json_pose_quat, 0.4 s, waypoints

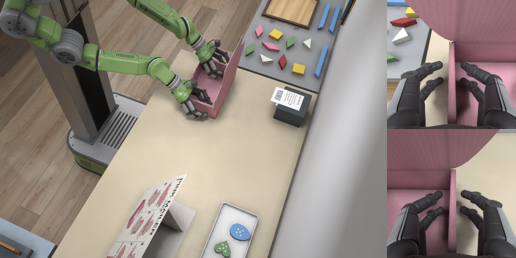R 545 -63 36, 77 4 -64, 4 -100 0, 34, tips 19 -24 147, 18 26 146, -18 25 147, -18 -24 146. L 548 154 36, 76 -1 -64, -2 -100 0, 33, tips 19 25 146, 18 -25 146, -18 -24 147, -18 26 146. Base. Camera 801 -836 1179, -19 50 -85, 92 39 2
{"right": {"position": [0.545, -0.063, 0.036], "rotation": [0.011, -0.905, -0.020, -0.424], "gripper": 0.034, "thumb": [0.019, -0.024, 0.147], "index": [0.018, 0.026, 0.146], "middle": [-0.018, 0.025, 0.147], "ring": [-0.018, -0.024, 0.146]}, "left": {"position": [0.548, 0.154, 0.036], "rotation": [0.004, 0.907, -0.008, 0.422], "gripper": 0.033, "thumb": [0.019, 0.025, 0.146], "index": [0.018, -0.025, 0.146], "middle": [-0.018, -0.024, 0.147], "ring": [-0.018, 0.026, 0.146]}, "base": [0.000, 0.000, 0.000]}

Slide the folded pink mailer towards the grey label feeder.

{"right": {"position": [0.548, -0.066, 0.045], "rotation": [0.003, -0.928, -0.009, -0.371], "gripper": 0.035, "thumb": [0.019, -0.025, 0.147], "index": [0.018, 0.025, 0.146], "middle": [-0.018, 0.026, 0.146], "ring": [-0.018, -0.026, 0.147]}, "left": {"position": [0.547, 0.156, 0.046], "rotation": [-0.002, 0.928, 0.004, 0.371], "gripper": 0.036, "thumb": [0.018, 0.026, 0.146], "index": [0.018, -0.026, 0.146], "middle": [-0.018, -0.026, 0.147]}, "base": [0.001, 0.000, 0.000]}
